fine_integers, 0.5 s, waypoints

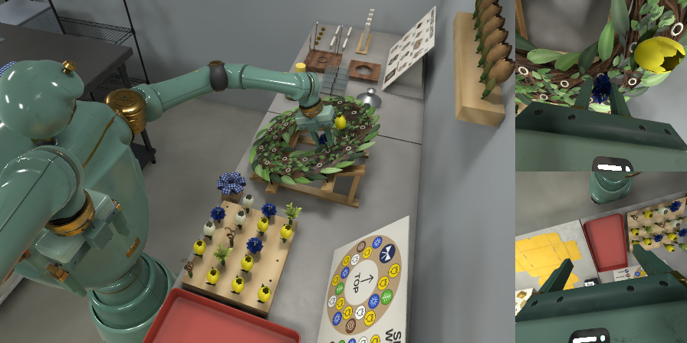R 306 -165 432, 0 0 -100, 0 100 0, 110. L 575 491 205, 42 -2 -91, 91 1 42, 30. Base. Camera 662 -338 971, -24 62 -75, 94 35 -1
30609,-16517,43181,-5,-31416,1,11000,57458,49147,20490,19719,19822,4127,3001,0,0,0

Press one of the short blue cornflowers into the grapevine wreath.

30724,-16460,43172,-4,-31411,8,11000,57780,49131,19842,19737,19836,4098,2730,5,-1,-1
